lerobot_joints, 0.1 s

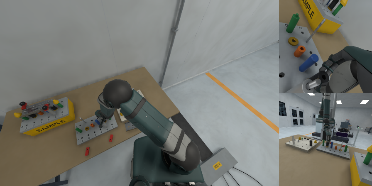R joints -58 52 109 -18 -1, 344 482 91, 1 1 -100, 52 85 1, 22, tips 15 28 124, 24 65 125, 6 64 125. Torso joints 776. Base. Head 0 54. Camera 13 173 898, 59 0 -81, 0 -100 0
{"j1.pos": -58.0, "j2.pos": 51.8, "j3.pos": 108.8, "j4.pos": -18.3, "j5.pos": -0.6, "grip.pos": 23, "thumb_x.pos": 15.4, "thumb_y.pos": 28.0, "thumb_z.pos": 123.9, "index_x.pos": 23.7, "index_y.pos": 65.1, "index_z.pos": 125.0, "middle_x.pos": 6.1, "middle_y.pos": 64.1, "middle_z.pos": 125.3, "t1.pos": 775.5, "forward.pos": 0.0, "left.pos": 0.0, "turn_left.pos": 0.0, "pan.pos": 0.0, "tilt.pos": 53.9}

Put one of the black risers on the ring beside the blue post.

{"j1.pos": -58.0, "j2.pos": 52.6, "j3.pos": 108.4, "j4.pos": -18.7, "j5.pos": -0.6, "grip.pos": 7, "thumb_x.pos": 14.4, "thumb_y.pos": 46.0, "thumb_z.pos": 118.9, "index_x.pos": 22.8, "index_y.pos": 57.0, "index_z.pos": 122.9, "middle_x.pos": 5.8, "middle_y.pos": 54.7, "middle_z.pos": 121.7, "t1.pos": 775.5, "forward.pos": 0.0, "left.pos": 0.0, "turn_left.pos": 0.0, "pan.pos": 0.0, "tilt.pos": 53.9}
